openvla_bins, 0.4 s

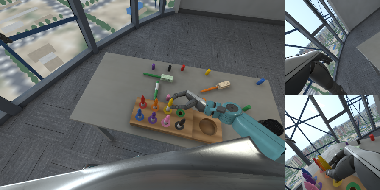R 133 41 571, -94 32 14, -20 -83 52, 10, tips 15 34 124, 21 59 126, 4 58 124. L -493 -145 441, 0 38 92, 1 92 -38, 96, tips 15 12 123, 21 -106 124, 4 -106 125. Base. Head -10 60. Camera 615, 0 -51 -86

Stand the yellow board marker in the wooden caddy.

128 137 142 128 128 128 0 127 124 130 128 131 129 128 128 128 128 128 128 128 128 128 255 128 128 128 128 128 128 128 128 128 128 128 128 128 128
